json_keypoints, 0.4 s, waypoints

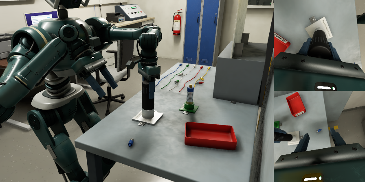R 431 -265 208, 64 3 -77, 5 -100 1, 67. L 471 -41 116, 0 0 -100, -75 66 0, 50. Base. Camera 845 -855 494, -43 82 -38, 89 46 -1
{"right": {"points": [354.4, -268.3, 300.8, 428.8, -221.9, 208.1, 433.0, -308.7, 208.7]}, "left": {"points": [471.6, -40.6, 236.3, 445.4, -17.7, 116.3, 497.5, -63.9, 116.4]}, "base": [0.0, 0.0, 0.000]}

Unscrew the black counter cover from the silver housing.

{"right": {"points": [354.7, -268.5, 300.7, 429.1, -222.0, 208.0, 433.2, -308.9, 208.6]}, "left": {"points": [472.1, -40.9, 236.4, 443.5, -44.9, 116.6, 499.1, -36.4, 116.2]}, "base": [-0.2, 0.0, 0.000]}
